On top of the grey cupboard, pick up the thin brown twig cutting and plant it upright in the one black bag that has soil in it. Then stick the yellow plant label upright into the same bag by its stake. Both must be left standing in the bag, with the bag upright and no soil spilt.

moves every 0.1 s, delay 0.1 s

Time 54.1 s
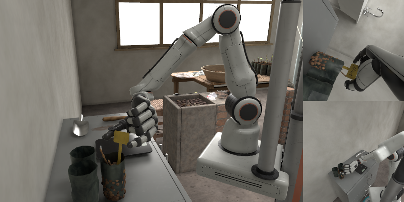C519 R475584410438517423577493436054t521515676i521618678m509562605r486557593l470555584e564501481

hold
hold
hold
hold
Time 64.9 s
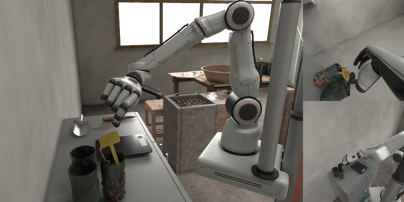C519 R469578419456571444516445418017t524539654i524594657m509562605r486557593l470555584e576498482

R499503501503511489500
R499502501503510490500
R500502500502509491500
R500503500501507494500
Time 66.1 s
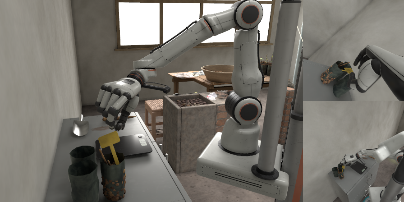C519 R467582420463583457484449416017t524539654i524594657m509562605r486557593l470555584e583497481

hold
hold
hold
hold
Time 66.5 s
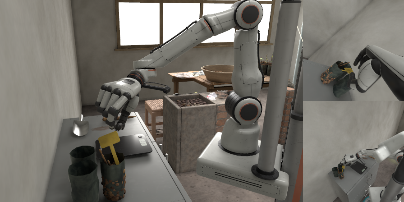C519 R467582420463582457484449416017t524539654i524594657m509562605r486557593l470555584e583497481

R498502499500496500500
R495505497500492500500
R492507496500491499500
R493506496499492499500
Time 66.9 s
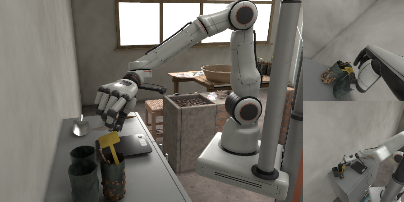C519 R466583418467583455490449414017t524539654i524594657m509562605r486557593l470555584e578498481

R495507496499494499500
R496508496
R497509495
R498509495
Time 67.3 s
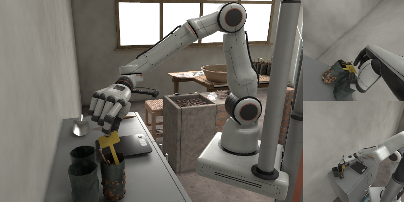C519 R464587416471583452496449414017t524539654i524594657m509562605r486557593l470555584e569500481

R499506497500500501500
hold
hold
hold
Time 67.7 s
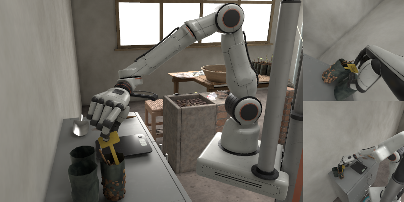C519 R463589415471583452496449414017t524539654i524594657m509562605r486557593l470555584e567500480

hold
hold
Rt501506500i501495500
Rt501507500
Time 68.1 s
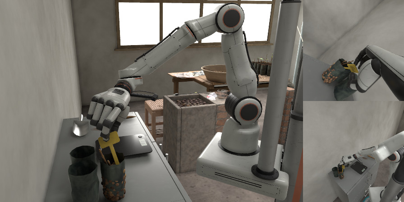C519 R463589415471583452496449414017t524539654i524594657m509562605r486557593l470555584e567500480

Ri500495500
Rt500502500i500495500
Ri500495500
Rt500501500i501495500
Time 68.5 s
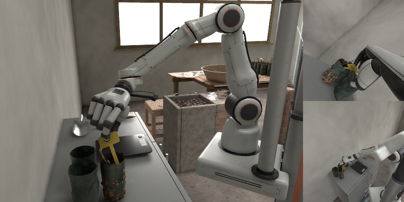C519 R463589415471583452496449414008t525546654i525588657m509562605r486557593l470555584e567500480

Rt500502500i501495500
Rt500504500i501495500
Ri500495500
Rt500504500i500495500
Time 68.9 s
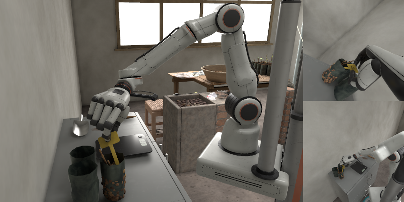C519 R463589415471583452496449414002t525549655i526581657m509562605r486557593l470555584e567500480

Rt499504500i500495500
Rt500504500i501494500
Rt500504500
Rt500504500
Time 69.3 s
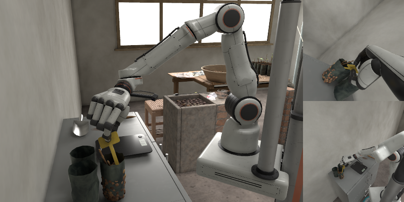C519 R463589415471583452496449414000t524553655i527576658m509562605r486557593l470555584e567500480

Rt500500499i500498499
Rt500502498i500496497m500500498r500500498l500500498
Ri501495497m500499495r500500496l501501496
Rt501504499
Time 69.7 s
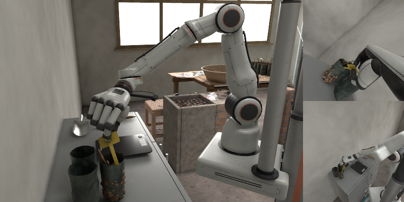C519 R463589415471583452496449414000t524554654i526574657m509562604r486557592l470555583e567500480

Rm500500495r500500496l501501496
Rm500500495r500500496l501501497
Rr500500496l500501497
Rm500500496r499501496l500501497
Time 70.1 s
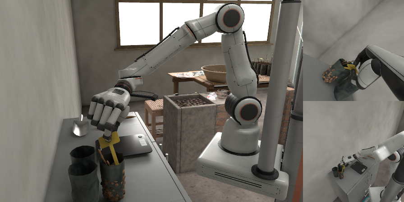C519 R463589415471583452496449414000t525554655i527574657m509561597r486557587l470557579e567500480

Rt500503498m500501496r499501496l500501497
hold
Rm500501497r500502498l500501498
hold
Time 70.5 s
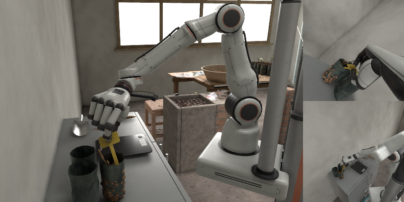C519 R463589415471583452496449414000t525554654i527574657m509562593r486558583l470558575e567500480

R502497499502500501500
R503493498504500503500
R504489496508500506500
R505488495511500508500
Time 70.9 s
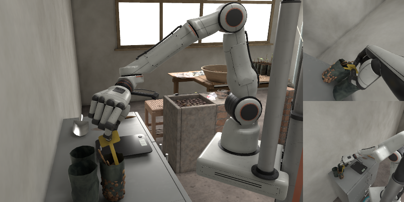C519 R463588414468584456497452412000t525554654i527574657m509563591r486559582l469559574e569500480

R506487494512500509500
R505487494514500510500
R505489495515500510500
R505491495514500510500
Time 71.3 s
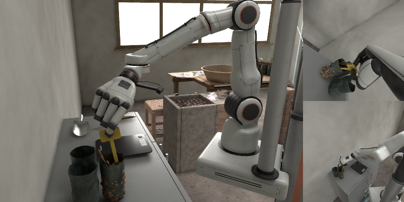C519 R464584412458586470502468405000t524554654i527574657m509563591r486559582l469559574e580498480

R505493494513500510500
R505496494512500509500
R505498495510500508500
R505499495508500507500
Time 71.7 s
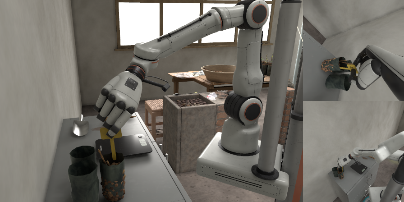C519 R465581410445583489505491401000t524554654i527574657m509563591r486559582l469559574e588497481

R504500496506500505500
R503502497504500503500
R503506499
R502509501
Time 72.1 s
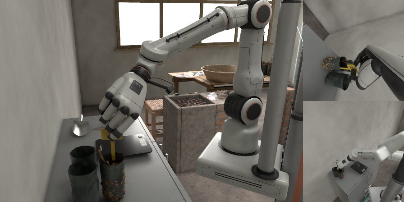C519 R466582409439579496505499400000t524554654i527574657m509563591r486559582l469559574e591497482

R501511502500500500500
R500511501
R501511501
R501511502
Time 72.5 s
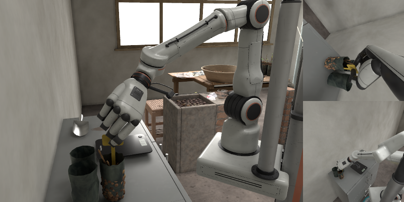C519 R466587409439579496505500400000t524554654i527574657m509563591r486559582l469559574e589497481

R501511502
R501510501
R501508501
hold
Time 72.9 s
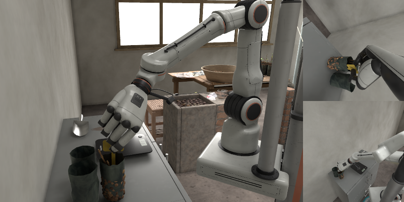C519 R467591409439579496505500400000t524554654i527574657m509563591r486559582l469559574e588497480

hold
hold
hold
hold
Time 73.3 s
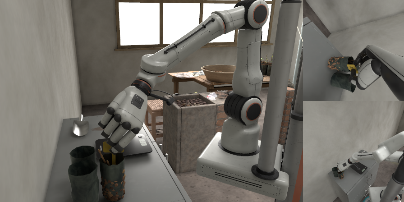C519 R467592409439579496505500400000t524554654i527574657m509563591r486559582l469559574e587497480

hold
hold
hold
hold
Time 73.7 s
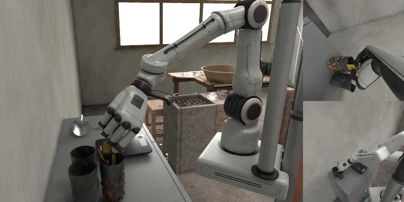C519 R467592409439579496505500400000t524554654i527574657m509563591r486559582l469559574e588497480

hold
hold
hold
hold
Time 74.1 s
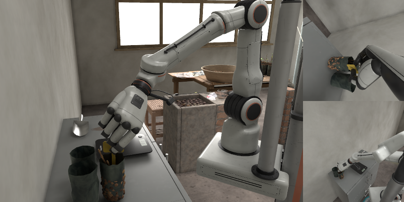C519 R467592409439579496505500400000t524554654i527574657m509563591r486559582l469559574e588497480

hold
hold
hold
hold
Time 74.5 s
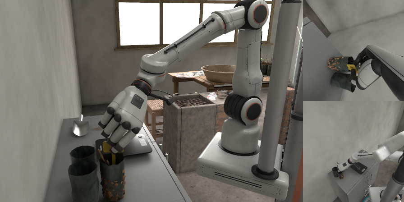C519 R467592409439579496505500400000t524554654i527574657m509563591r486559582l469559574e588497480

hold
hold
hold
hold
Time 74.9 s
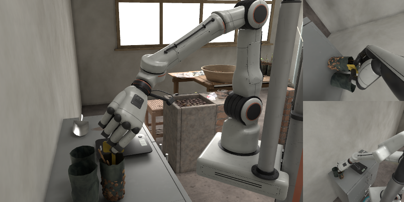C519 R467592409439579496505500400000t524554654i527574657m509563591r486559582l469559574e588497480

hold
hold
hold
hold
